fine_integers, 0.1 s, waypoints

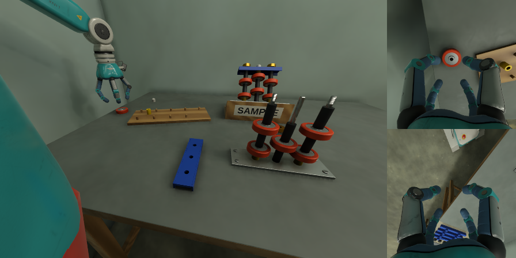R 355 -285 218, 0 0 -100, 94 33 0, 57, tips 0 -35 123, 35 0 123, 0 35 123, -35 0 123. L 297 642 65, 0 0 -100, 98 -20 0, 58, tips 0 36 123, 36 0 123, 0 -36 123, -36 0 123. Base. Head 44 30. Camera 141 63 216, 62 60 -50, 69 -72 0
35488,-28463,21833,-18170,-25619,53,5688,0,-3502,12267,3541,0,12276,0,3526,12280,-3521,0,12279,29732,64245,6522,-24344,-19779,0,5802,0,3574,12329,3584,0,12336,0,-3568,12336,-3553,0,12316,0,0,0,7670,5213

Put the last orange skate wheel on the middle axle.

35491,-28473,21826,-18114,-25706,65,5698,0,-3509,12264,3498,0,12268,0,3535,12274,-3531,0,12273,30092,64592,3022,-24380,-19654,-61,5584,0,3379,12328,3339,0,12332,0,-3323,12333,-3358,0,12313,-77,2,-2,7583,5213
